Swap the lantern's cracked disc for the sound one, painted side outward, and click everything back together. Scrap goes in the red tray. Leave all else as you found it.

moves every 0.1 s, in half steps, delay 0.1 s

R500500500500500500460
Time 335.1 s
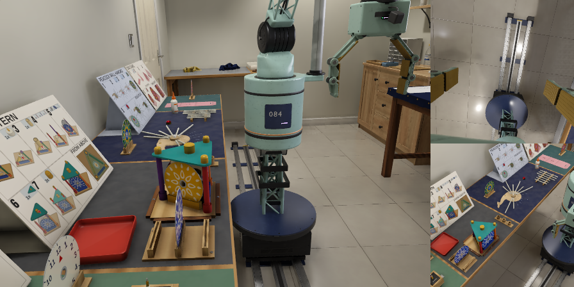C520 R609552466500600500400500500176e592377541

R484500498500500500460
R458502493500500500460
R426504489500500500460
R401504485500500500460
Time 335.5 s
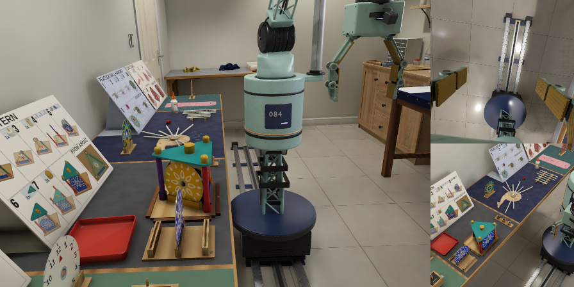C520 R603552466500600500400500500142e590377540

R386504484500500500460
R384506485500500500460
R385506483499500502460
R385506483499500504460
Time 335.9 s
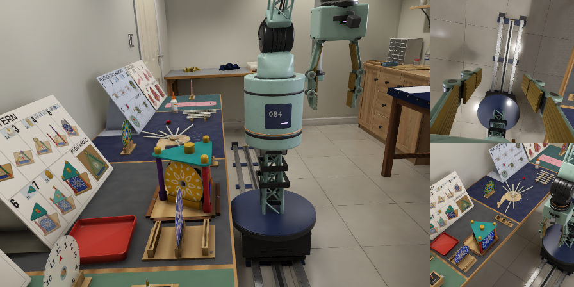C520 R580553462502600501400502499084e577378538

R385506483499502504463
R385506483
R384506485499500504500
R385506483
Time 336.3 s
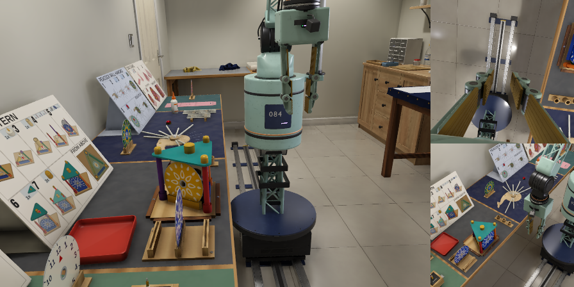C520 R556554459502600500400502500040e564380535

R385506483
R384506485
R385506483
R383506482
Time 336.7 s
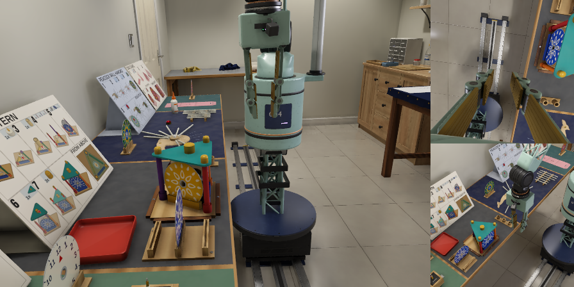C520 R531555455502600500400502499040e550383532

R385506483
R385508483
R392512484
R402518486
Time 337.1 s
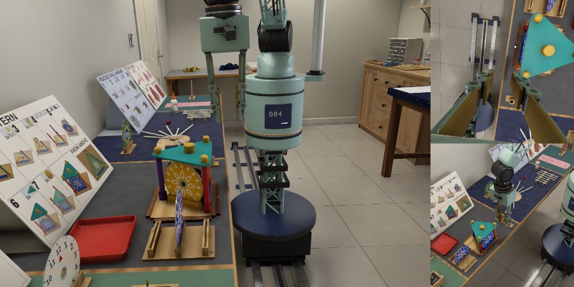C520 R507557451502600500400502499040e537388530

R423522489
R448520493
R472514494
hold
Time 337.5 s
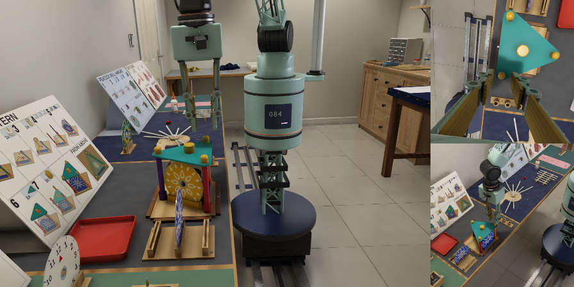C520 R493561449502600500400502499040e527394527

hold
hold
R500502500
R506516499
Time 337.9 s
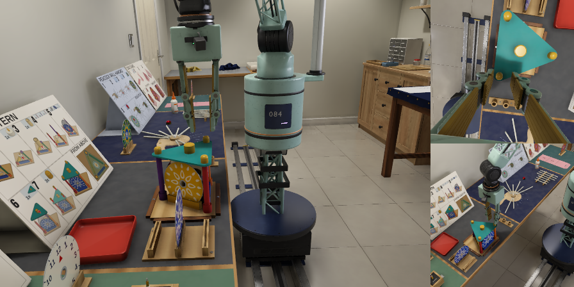C520 R492561449500600500400500500040e527394526

R511530498
R511540498
R506538499
R501528498
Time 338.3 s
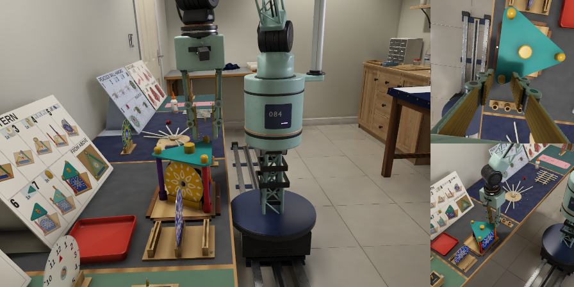C520 R494568449500600500400500499040e527396523

R500518500
R502510501
hold
hold
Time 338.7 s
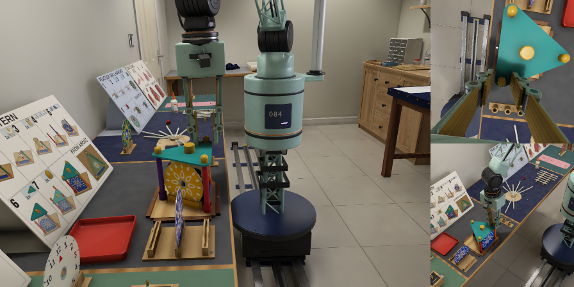C520 R494570449500600500400500499040e526398521

R500504500500500500460
hold
hold
hold
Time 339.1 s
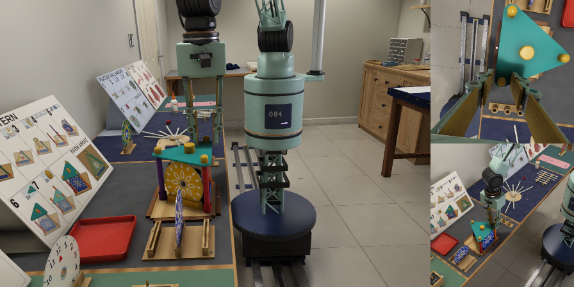C520 R494570449499600500400499500035e526398522

hold
hold
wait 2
R500502500504500498500
R500502500508500499500
